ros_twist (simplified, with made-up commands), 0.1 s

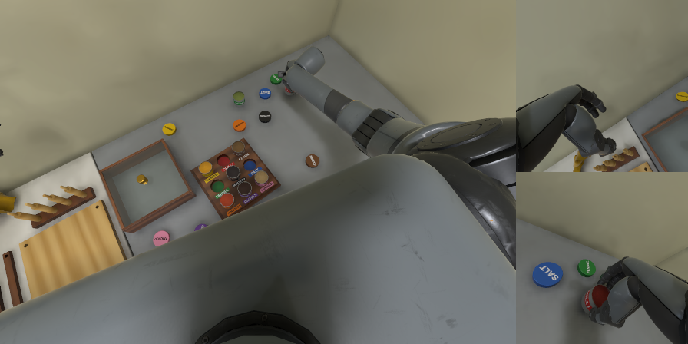R 654 -403 48, -1 0 -100, 95 -30 -1, 39, tips 17 17 123, 26 73 125, 6 73 124, -13 40 64. L 514 383 369, 1 -1 -100, -98 -19 -1, 53, tips 17 -12 124, 27 -81 125, 6 -81 125, -13 -41 66. Base. Head -23 69. Camera 102 -22 749, 33 -14 -93, -39 -92 0

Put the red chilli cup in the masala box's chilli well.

right_twist: {linear: {x: -0.014, y: 0.028, z: 0.146}, angular: {x: 0.00, y: 0.00, z: 0.00}}
right_gripper: {position: 0.024}
right_thumb: {thumb_x: 0.000, thumb_y: 0.000, thumb_z: 0.000}
right_index: {index_x: 0.000, index_y: 0.000, index_z: 0.000}
right_middle: {middle_x: 0.000, middle_y: 0.000, middle_z: 0.000}
right_ring: {ring_x: 0.000, ring_y: 0.000, ring_z: -0.010}
left_twist: {linear: {x: 0.000, y: 0.000, z: 0.000}, angular: {x: 0.00, y: 0.00, z: 0.00}}
left_gripper: {position: 0.053}
left_thumb: {thumb_x: 0.000, thumb_y: 0.000, thumb_z: 0.000}
left_index: {index_x: 0.000, index_y: 0.000, index_z: 0.000}
left_middle: {middle_x: 0.000, middle_y: 0.000, middle_z: 0.000}
left_ring: {ring_x: 0.000, ring_y: 0.000, ring_z: 0.000}
cmd_vel: {linear: {x: 0.000, y: 0.000}, angular: {z: 0.00}}
head: {pan: 0.00, tilt: 0.00}
